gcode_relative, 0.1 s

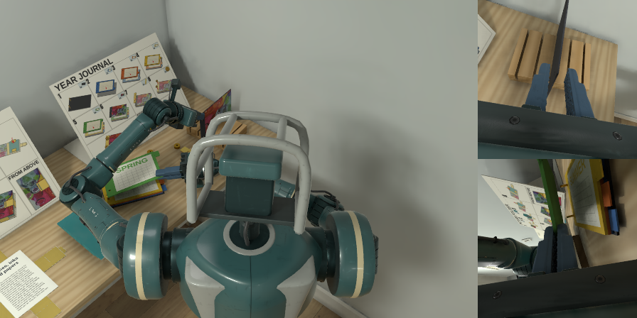R 447 245 70, 0 99 -15, 4 -15 -99, 3. L 637 143 144, 67 -46 -58, -57 -82 0, 20. Base. Camera -556 30 1071, 73 -1 -68, -1 -100 0

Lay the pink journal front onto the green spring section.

T1 G91 G1 X-0.8 Y2.6 Z-2.1 A0.0 B0.0 C0.0 S0.0
T2 G91 G1 X4.1 Y-2.9 Z-3.7
